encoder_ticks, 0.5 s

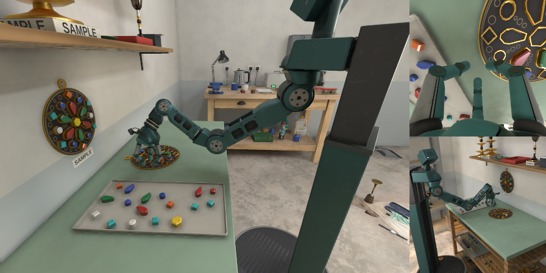R joints -35 47 82 30 -94 145, 507 375 55, 3 8 -100, -14 -99 -8, 35, tips 0 -26 152, 23 13 152, -22 13 152. Torso joints 511. Base. Camera -153 714 478, 63 -66 -40, -72 -69 0
1649,2588,2977,2393,981,3692,35,0,-26,152,23,13,152,-22,13,152,511,0,0,2048

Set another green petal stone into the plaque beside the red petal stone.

1473,2598,2971,2364,948,3716,35,0,-25,153,23,13,153,-23,13,152,511,0,0,2048
